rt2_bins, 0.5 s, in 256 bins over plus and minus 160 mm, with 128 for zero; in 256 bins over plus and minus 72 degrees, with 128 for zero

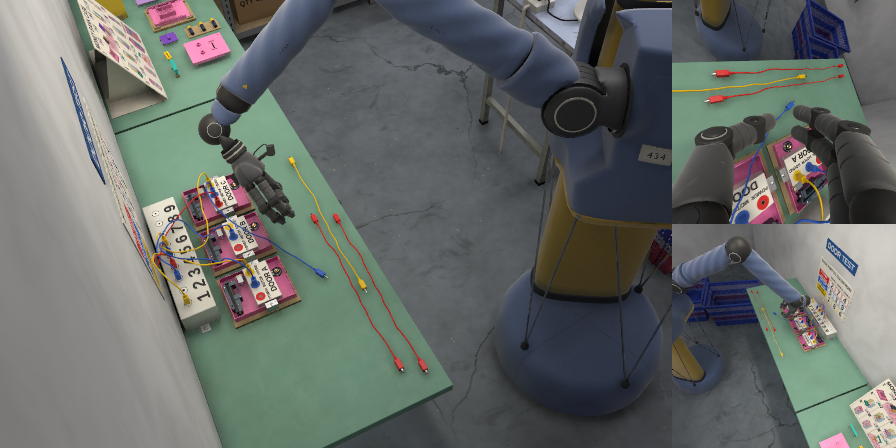R 216 -894 149, 31 61 -73, 88 11 47, 20, tips 0 -22 176, 15 21 178, -15 21 178. Base. Camera 1211 -521 1375, -61 -15 -78, -14 99 -8

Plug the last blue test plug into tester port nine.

0 152 156 112 152 130 115 221 128 128 128 128 128 128 128 128 128 128 128 128
